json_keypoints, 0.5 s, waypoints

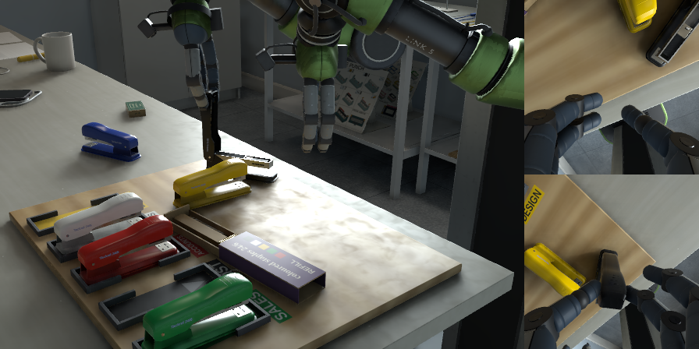R 395 -278 887, -9 7 -99, -67 -74 1, 30, tips 0 -18 145, 12 41 147, -12 17 149. L 321 -101 854, 6 5 -100, -53 -84 -7, 20, tips 0 19 145, 12 -18 147, -12 -18 147. Camera 873 524 1160, -54 -74 -40, -80 59 -1
{"right": {"points": [406.0, -286.4, 1006.7, 411.8, -259.8, 887.1, 378.0, -297.1, 887.8], "thumb": [0.0, -18.4, 144.8], "index": [11.5, 41.0, 146.8], "middle": [-11.5, 17.2, 149.1]}, "left": {"points": [314.4, -106.7, 973.7, 310.4, -117.5, 852.6, 331.7, -83.9, 855.5], "thumb": [0.0, 19.0, 145.4], "index": [11.5, -17.9, 146.8], "middle": [-11.5, -17.9, 146.8]}}

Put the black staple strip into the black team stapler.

{"right": {"points": [364.3, -216.7, 976.2, 370.3, -202.7, 855.8, 346.7, -228.9, 856.8], "thumb": [0.0, -8.5, 141.4], "index": [11.5, 41.3, 146.8], "middle": [-11.5, 3.6, 145.0]}, "left": {"points": [299.1, -27.9, 977.3, 294.5, -47.3, 857.3, 304.3, -8.8, 857.3], "thumb": [0.0, 19.1, 145.4], "index": [11.5, -18.1, 146.7], "middle": [-11.5, -18.0, 146.7]}}
